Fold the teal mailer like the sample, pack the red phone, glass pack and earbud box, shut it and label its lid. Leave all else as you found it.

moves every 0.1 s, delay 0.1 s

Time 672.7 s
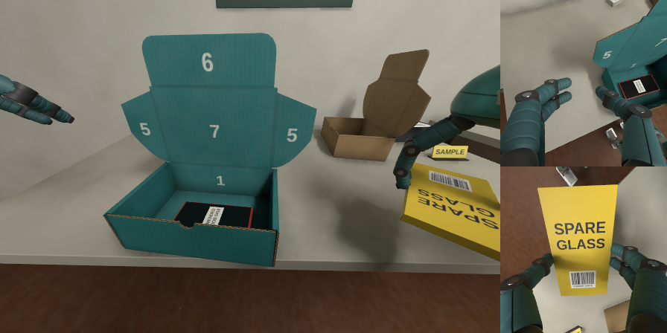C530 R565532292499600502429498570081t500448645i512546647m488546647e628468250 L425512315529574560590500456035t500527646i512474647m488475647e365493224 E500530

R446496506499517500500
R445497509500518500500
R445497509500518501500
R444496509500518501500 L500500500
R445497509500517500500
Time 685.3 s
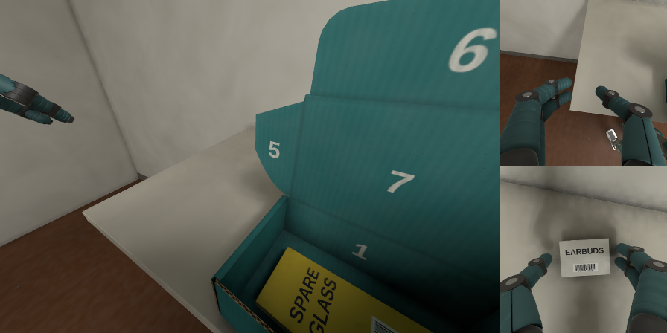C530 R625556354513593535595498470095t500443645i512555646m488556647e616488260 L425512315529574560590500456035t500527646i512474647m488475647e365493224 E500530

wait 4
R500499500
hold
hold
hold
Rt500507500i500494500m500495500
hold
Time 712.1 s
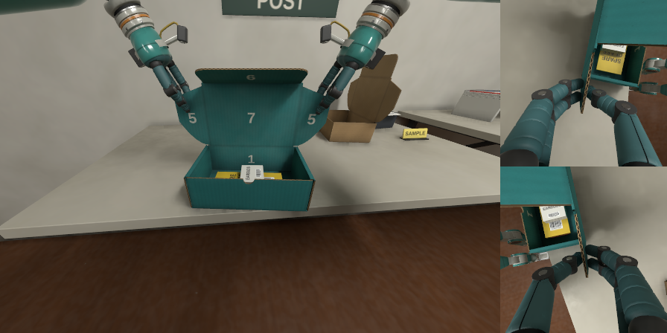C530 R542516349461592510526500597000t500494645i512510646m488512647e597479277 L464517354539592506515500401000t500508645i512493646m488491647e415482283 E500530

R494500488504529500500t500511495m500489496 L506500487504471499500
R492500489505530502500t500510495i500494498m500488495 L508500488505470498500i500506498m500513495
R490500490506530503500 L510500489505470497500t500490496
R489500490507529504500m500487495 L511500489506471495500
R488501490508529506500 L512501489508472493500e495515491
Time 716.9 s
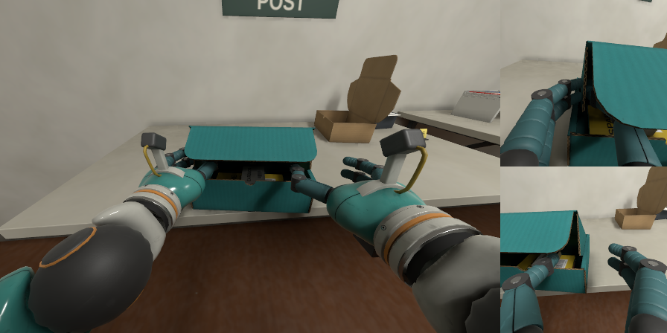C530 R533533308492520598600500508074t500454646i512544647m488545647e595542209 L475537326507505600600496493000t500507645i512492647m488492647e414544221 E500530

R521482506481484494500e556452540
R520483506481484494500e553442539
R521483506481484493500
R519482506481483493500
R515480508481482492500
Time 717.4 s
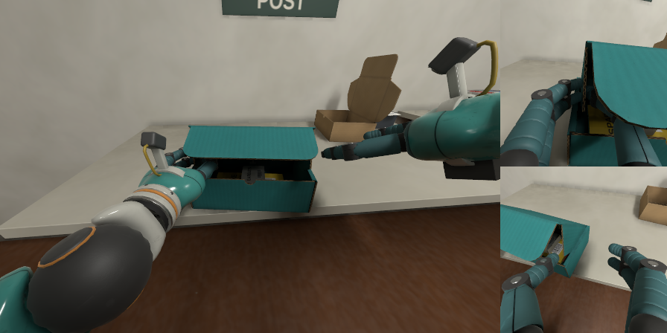C530 R544523311470553579592495538074t500454646i512545647m488545647e623514227 L475536326507506600600496493000t500507645i512492647m488492647e414544221 E500530

R508480509484479492500
R492478510491474492500
R476477512497469491500
R465478513502466491500
R459482513505466491500
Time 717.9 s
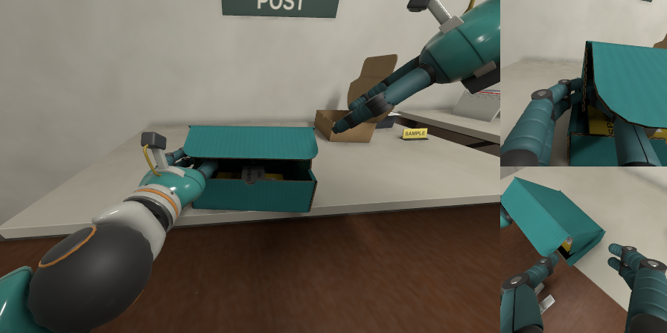C530 R540512316451572550563490577074t500454646i512545647m488545647e630486243 L475536326507505600600496493000t500507645i512492647m488492647e414544221 E500530

R455493510508470490500
R452506507512474490500
R450518504515479490500
R453525502516484490500
R464521501513488493500
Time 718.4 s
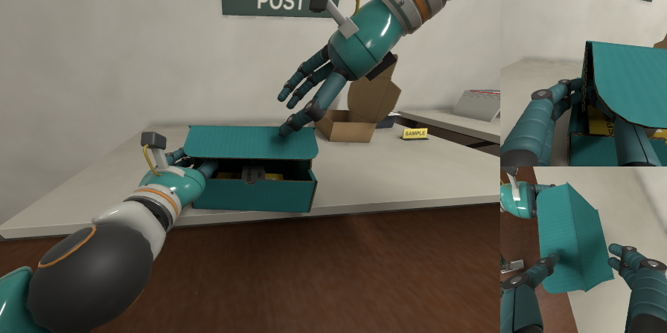C530 R514514320444574537515465592074t500454646i512545647m488545647e614488263 L475536326507506600600496493000t500507645i512492647m488492647e414544221 E500530

R477513500509492496500
R489506500
hold
hold
R501501501500500500500
hold
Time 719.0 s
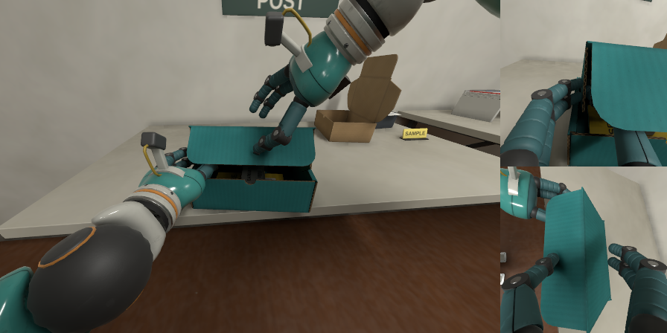C530 R506519320444573540504454589074t500454646i512545647m488545647e606492268 L475536326507506600600496493000t500507645i512492647m488492647e414544221 E500530

R501501500499500500500 Lt500493497i500507497m500507497
R501503501494500500500 Lt500498499i500502499m500502499
R500505502489501500500 Lt500501500i500499500m500499500
R500507502484501501500t500500499 Lt500502500i500498500m500498500
R501509501481500501500 L500500499t500504500i500497500m500497500
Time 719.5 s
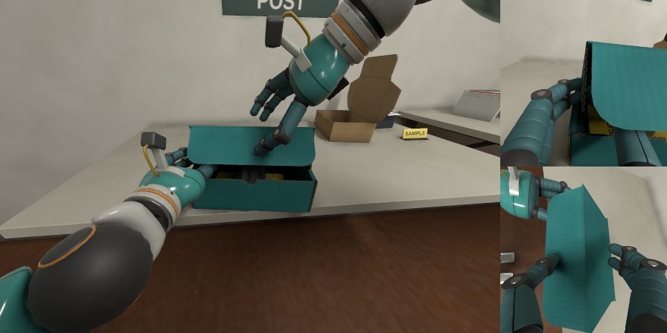C530 R506520321444576534505462592074t500454646i512545647m488545647e604491269 L475536326507505600600496493000t500508645i512491647m488491647e414544221 E500530

R501508501483500501500 L500500492t500505500i500496500m500496500e504503487
R500506501487500501500 L499500484t500513500i500487499m500487499e509507474
L499499473t500513500i500487499m500486499e513509460
L498499465i500491500m500491500e515508451
R500500499500500499500t500500501 L497497463m500497500e512504450
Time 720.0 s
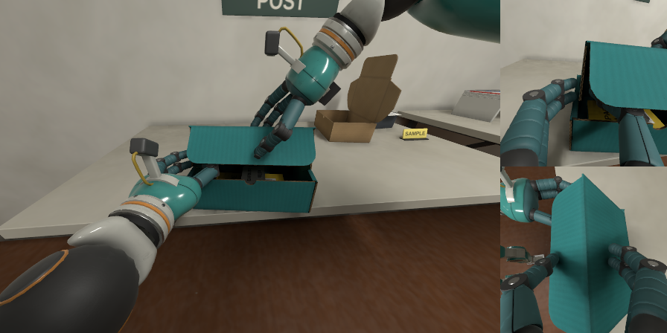C530 R506524321443581513505488599074t500454645i512545647m488546647e600491272 L474537319507506600600496493022t500519646i512480646m488480646e418546210 E500530

L498498467m500501500
R500501500m500498500 L499499481
Rm500498499
L500500500
Rt500501500m500498499
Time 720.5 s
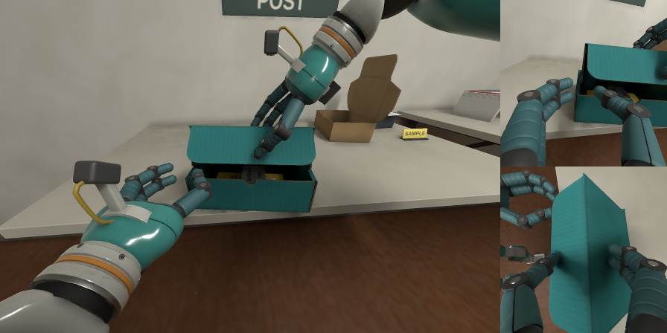C530 R506523321443581513505488599075t500454646i512545647m488546647e600491272 L473535306507505600600496493030t500524645i512476647m488477647e420547194 E500530

Rt500499500i500496500m500499500
R500501499503500500500i500488500
R500502498507500500500m500500501
R500504497513500499500t500505500i500498500m500495501
R500505497518500499500t500506500i500502500m500494500
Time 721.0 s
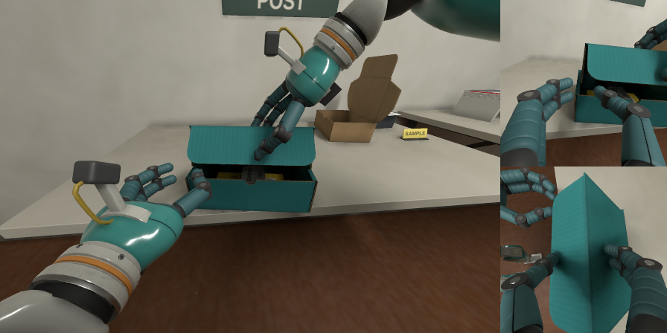C530 R506524320443581517505483598071t500453646i512536647m488547646e601491271 L473535306507505600600496493030t500524645i512476647m488477647e420547194 E500530

R500504499521500499500t500508500i500501500m500493500
R500504502521500499500i500498499m500492499
R500504503519500499500t500506499i500496499
R501504504517500500500t500506499i500496499m500494499
R501503504513500500500t500506499i500496500m500495500
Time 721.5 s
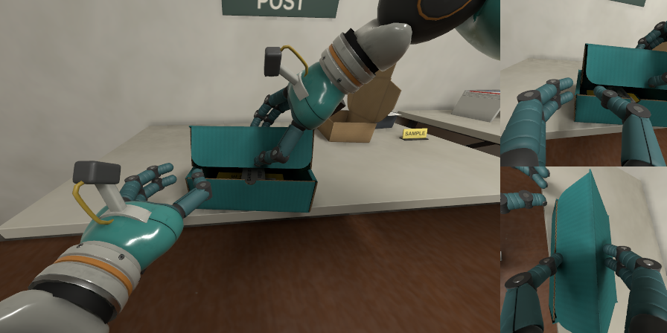C530 R506526321445571544504449586060t500460645i512535646m488538646e606497266 L473535306507505600600496493030t500524645i512476647m488477647e420547194 E500530

R500502503509500499500t500505500i500496500m500495500e502504496
Rt500505500i500496500m500495500
Rt500505500i500496500m500495500
Rt500505500m500495500
Rt500505500i500496500
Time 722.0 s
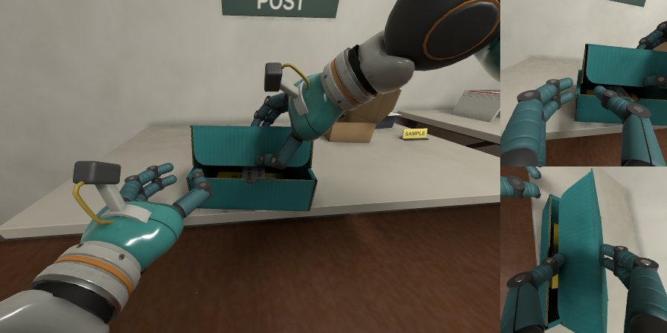C530 R506526322446564554504438578052t500464645i512532646m488535646e607499263 L473535306507505600600496493030t500524645i512476647m488477647e420547194 E500530

R500501500501500500500t500505500m500495500
R500504499503500500500t500505499m500494499
R500508498505500500500t500505499i500496499
R500511497507500500500i500495499
R500511496508500500500
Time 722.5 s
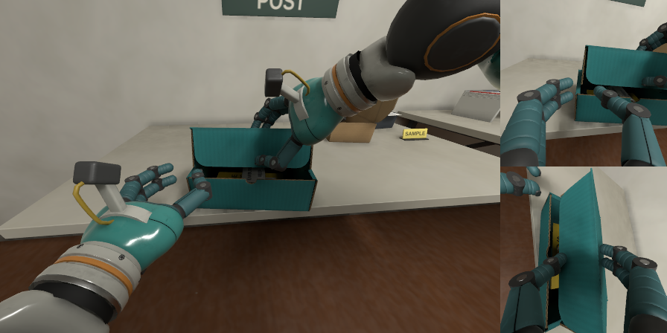C530 R506528322446562557504435576048t500466645i512531646m488534646e608501262 L473535306507505600600496493030t500524645i512476647m488477647e420547194 E500530

R500512496508500500500
R500512496509500500500t500505500m500495500
R500511496508500500500t500506499i500495499m500493499
R500510497506500499500
R500506498504500499500t500507499i500493499m500492499
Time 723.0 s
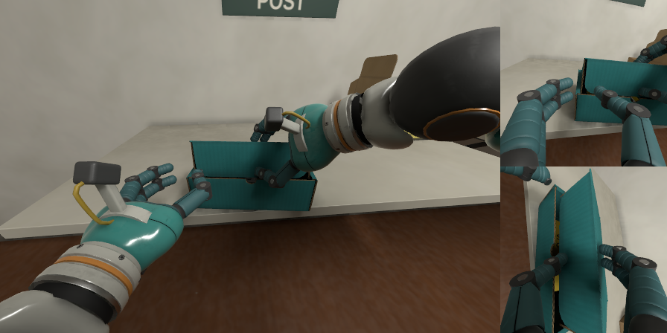C530 R506532320445552565504424565046t500468645i512530646m488533646e608510255 L473535306507505600600496493030t500524645i512476647m488477647e420547194 E500530

hold
Rt500503500i500496500m500494500
Rt500501500i500497500m500496500
R500501500499500500500t500499500i500499500m500497500 L498500501500501500500
R501499500496499500500m500498500 L491499506498505501500
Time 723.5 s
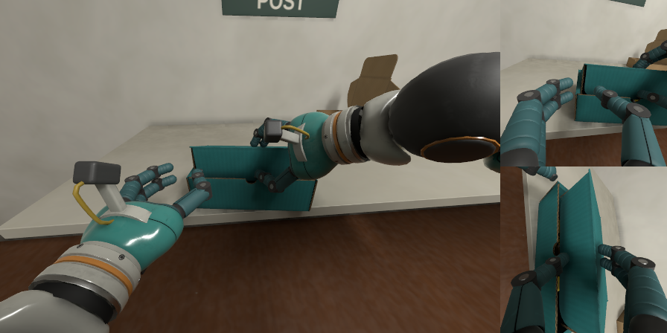C530 R506534319446551567503421562043t500470645i512528646m488532647e608512254 L473535306507505600600496493030t500524645i512476647m488477647e420547194 E500530

R501497500492498500500t500498500i500499500 L481497512495510502500
R501496500485499500500 L471495519493515504500
R501495499479500500500i500500501m500498499e501470520 L465494523491518505500e425459535
R501495498476500501500e499469521 L464491523489519506500e426445536
R500496497474500501500i500503500m500499499 L466488522487520506500e429429539
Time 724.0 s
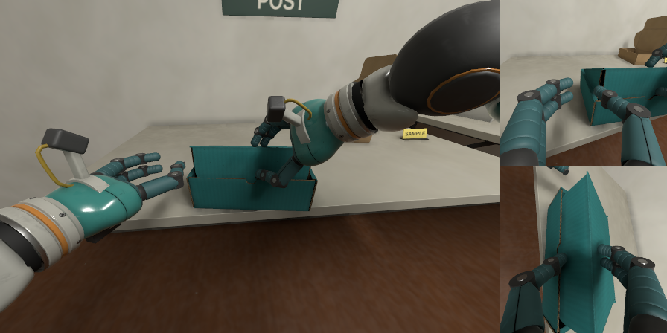C530 R506532319445563554503436577046t500467645i512528647m488533647e609503260 L462534314527516595596500473030t500524645i512477647m488477647e394536206 E500530

R500500495474500501500m500498500 L472484517485518508500e439416542
R500503495476500501500m500496500 L479478511483514511500e453407544
R500509494480500501500m500494500 L485478506481511513500e469405542
R500510495487500500500i500501500m500492499 L488479504482510513500
R500511495492500500500m500491499 L488478503483509512500
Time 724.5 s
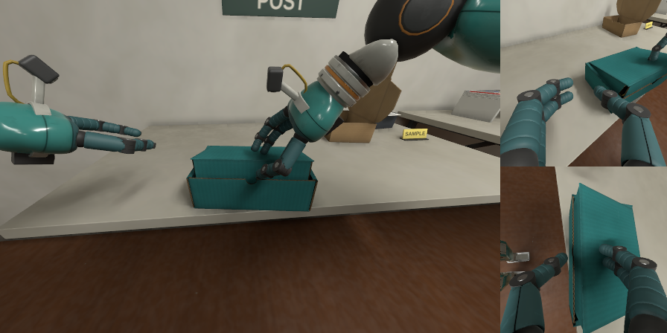C530 R507533316443579523504475597049t500467645i512531647m488537647e606493267 L450525321548547575583503445030t500524645i512477647m488477647e366491229 E500530

R499513496494500500500m500491499 L488478503483509512500
R499514498496500500500 L490478504482509512500
R500513499497500500500 L492479504483509510500
R500511499 L495483502486508508500
R501511498498500500500 L497489501491506506500
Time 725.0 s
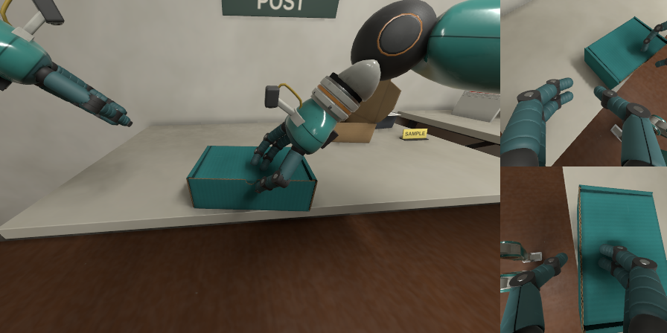C530 R506539314443581515504484599046t500467645i512531647m488530646e604496267 L443514323544576548572502431030t500524645i512477647m488477647e367465241 E500530

R501511498
L500499501
hold
Rm500497502
hold
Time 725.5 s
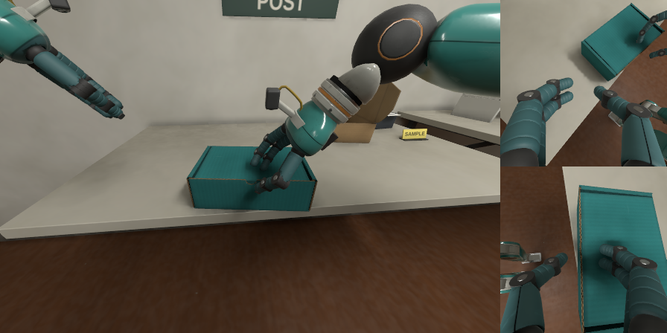C530 R506539314442580516504483599047t500467645i512531647m488531645e604496267 L442512323542582539568500427030t500524645i512477647m488477647e369464245 E500530

hold
Rm500497503 L500498502
hold
L501499502
hold
Rm500498502
R500510499t500504500i500496500m500495501 Lt500496500i500505500m500504500
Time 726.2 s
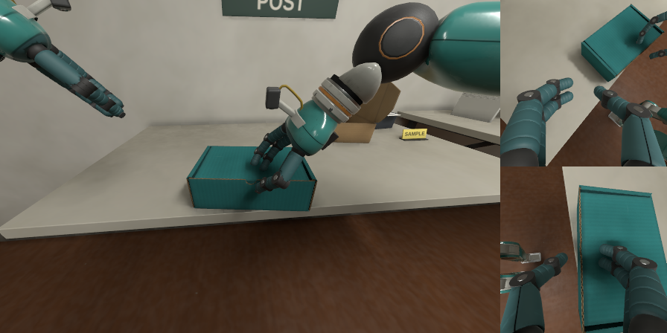C530 R506539315443580516504483598046t500467645i512531647m488530646e604496267 L443511324542582539568500427030t500524645i512477647m488477647e369464245 E500530

R500506499i500495500 Lt500495500m500505500
R500500499t500504500i500495500m500495500 Lt500498500i500502500m500502500
R500487499t500504500i500495500m500495500 Lt500493498i500506498m500506499
R501474500t500504500i500496500m500494499 Lt500499500i500501500m500501500
R508465502501501499500t500500501i500499500m500499500 Lt500493497i500507498m500506498
R518469502504502497500t500507499i500494499m500494499 Lt500502501i500499501m500500501
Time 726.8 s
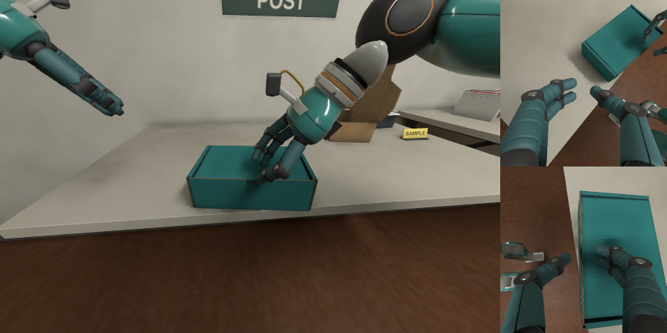C530 R507533314443581514504486599035t500473645i512525647m488526647e605493268 L443511324542582539568500427018t500518645i512483646m488482646e369464245 E500530

R534480503508503495500t500502500i500499500m500497500 Lt500502501
R548490505512505493500t500509498i500493499m500494499 Lm500498501
R555497506514506492500t500499500i500501500m500500501
R557499506514506492500
R558500506514506492500
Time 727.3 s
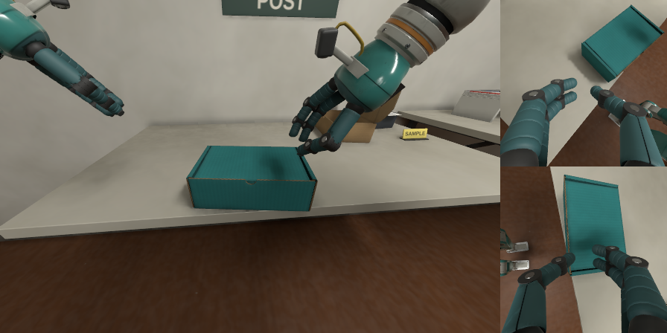C530 R527524316454583532508468594024t500479644i512520646m488521646e618484260 L443511324542582540568500427019t500519645i512482647m488482647e369464245 E500530

R558500507515507491500t500498501
R558500507515507491500
R558500507515506491500e523479462
R557501506514506491500
R557500506514506492500
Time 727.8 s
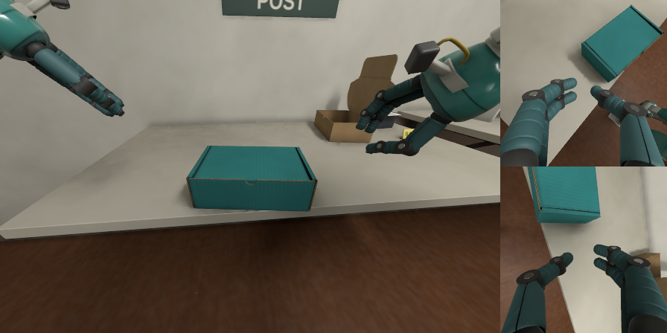C530 R559523320472576559512442580030t500476646i512523646m488523647e634475239 L443511324542582540568500427020t500519645i512482647m488482647e369464245 E500530

R557500507515507492500
R558501507515507491500
R558501507515506491500
R557500507515506491500
R555500507514507492500e504497480
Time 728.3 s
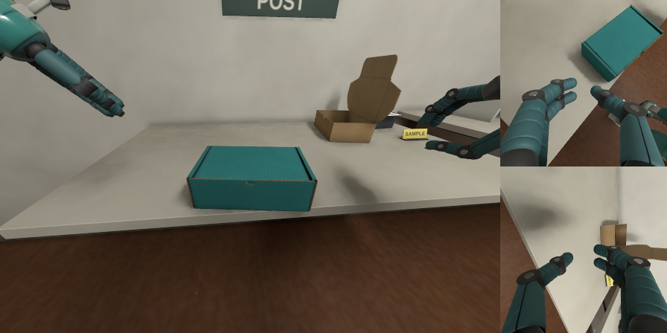C530 R591523324491559580509421560030t500476646i512523646m488523647e640466221 L443511324542582539568500427020t500519645i512482647m488482647e369464245 E500530

R552501507513506492500e503501484
R540501505510504494500e502506488
R526500503507503496500e501506493
R513500501504502497500
hold
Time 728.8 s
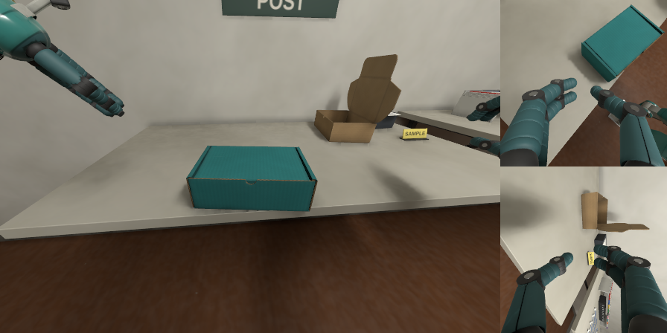C530 R615523327505542590504409542030t500476646i512523646m488523647e641466213 L443511324542582539568500427020t500519645i512482647m488482647e369464245 E500530

hold
hold
hold
hold
R499501501 L500502499
hold
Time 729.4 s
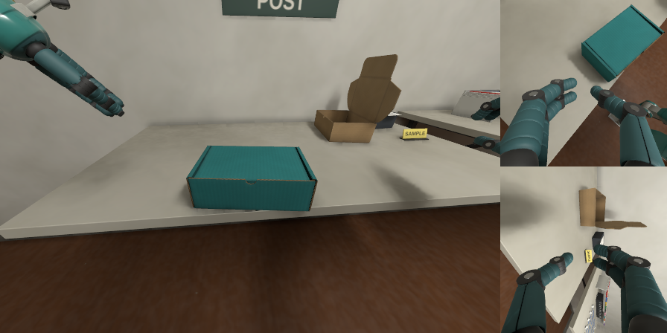C530 R616522327507541591502409541030t500476646i512523646m488523647e641466213 L443511324542582539568500427020t500519645i512482647m488482647e369464245 E500530

hold
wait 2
B501497501
B502494502
B503491503
R501501500 B504488504
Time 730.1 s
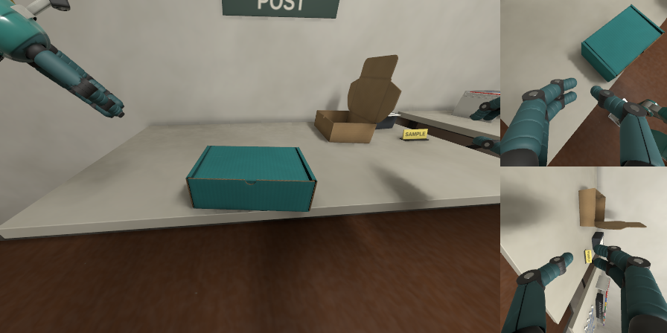C530 R616522327507541591502409541030t500476646i512523646m488523647e641467213 L443512323542582539568500427020t500519645i512482647m488482647e369464245 E500530

L500500500 B505485506
B505483507
B506480507
B507478508
B508476509
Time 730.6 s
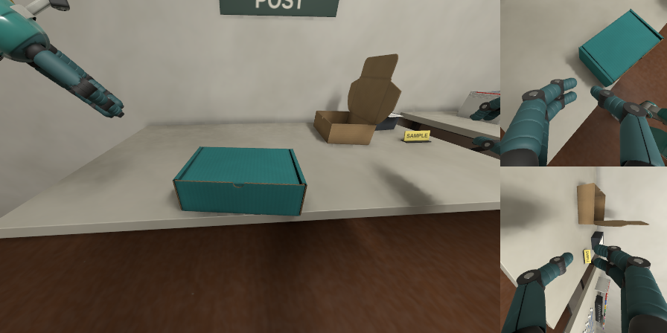C530 R616522327507541591502409541030t500476646i512523646m488523647e641466213 L443512323542582539568500427020t500519645i512482647m488482647e369464245 E500530

B509473509
B509471510
B510469511
B510467512
B511466512
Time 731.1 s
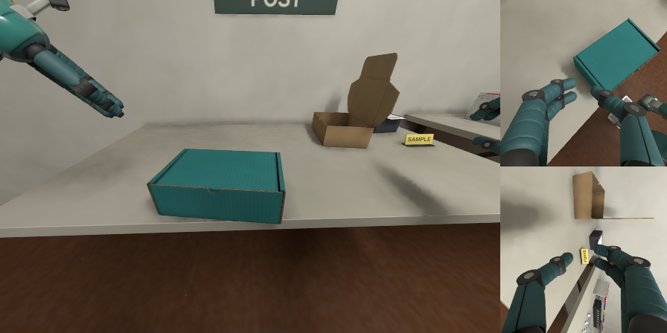C530 R616522327507541591502409541030t500476646i512523646m488523647e641466213 L443511323542582539568500427020t500519645i512482647m488482647e369464245 E500530

B511464513
B512463514
B512462514
B513461514
B513461514
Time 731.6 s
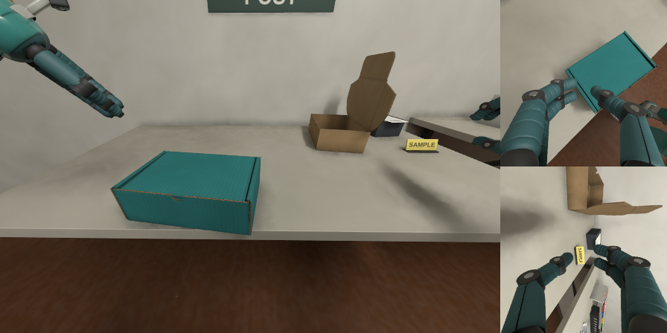C530 R616522327507541591502409541030t500476646i512523646m488523647e641466213 L443511323542582539568500427020t500519645i512482647m488482647e369464244 E500530

B512462514
B512461514
B513461514
B513462514
B512462514
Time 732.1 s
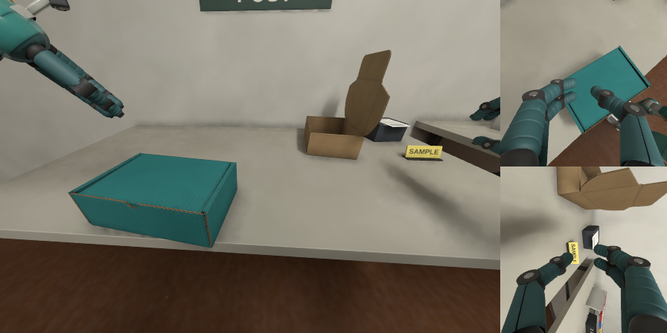C530 R616522327507541591502409541030t500476646i512523646m488523647e641466213 L443511323542582540568500427020t500519645i512482647m488482647e369464245 E500530

B512462513
B511464513
B511465513
B511467512
B510469511
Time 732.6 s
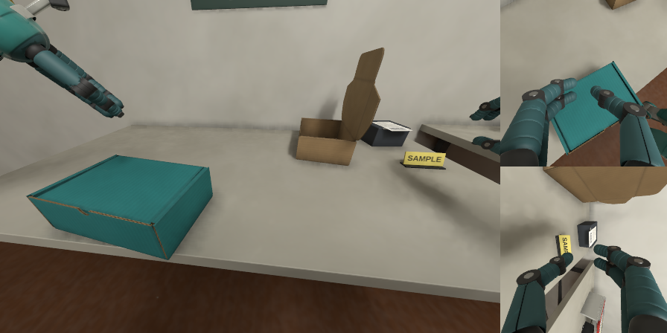C530 R616523327507541591503409541030t500476646i512523646m488523647e641466213 L443511323542582539568500427020t500519645i512482647m488482647e368464244 E500530

B509471510
B509472510
B508474509
B507477509
B507480508
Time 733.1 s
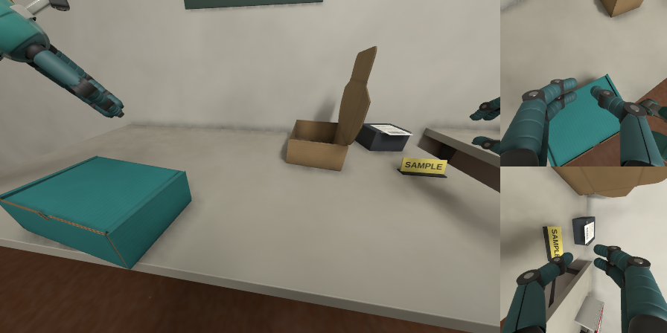C530 R616523327507541591503409541030t500476646i512523646m488523647e641466213 L443511323542582539568500427020t500519645i512482647m488482647e368464244 E500530

B506482507
B505485505
B504488504
B503490503
B502493502
